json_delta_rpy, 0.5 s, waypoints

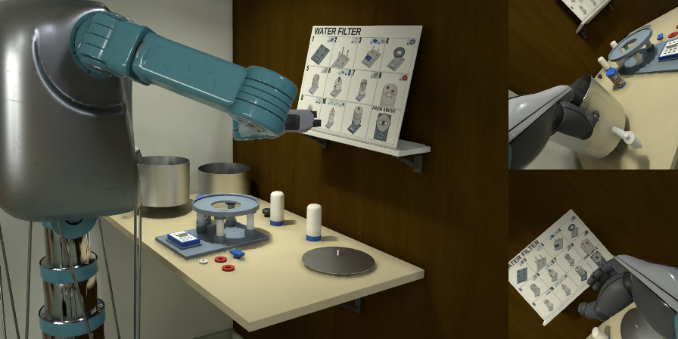R 523 -144 410, 57 81 -14, 82 -58 -4, 36, tips 15 21 124, 23 72 125, 6 72 125. L 367 548 139, 16 -8 -98, -91 38 -18, 0, tips 25 -59 112, 21 -71 126, 4 -59 127. Base. Camera -328 -1291 618, 52 82 -23, 84 -54 1

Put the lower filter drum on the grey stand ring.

{"right": {"position": {"x": -0.2, "y": -0.5, "z": -0.4}, "rotation": {"roll": -0.1, "pitch": -0.1, "yaw": 0.0}, "grip": 0.38, "thumb": {"thumb_x": 0.4, "thumb_y": 0.5, "thumb_z": 0.0}, "middle": {"middle_x": 0.0, "middle_y": 0.1, "middle_z": 0.0}}, "left": {"position": {"x": 2.5, "y": -91.5, "z": 81.9}, "rotation": {"roll": -0.2, "pitch": -1.4, "yaw": -0.8}, "thumb": {"thumb_x": 0.6, "thumb_y": -21.6, "thumb_z": -21.1}, "index": {"index_x": 0.8, "index_y": 6.4, "index_z": -0.1}, "middle": {"middle_x": 0.7, "middle_y": 12.5, "middle_z": -5.9}}}
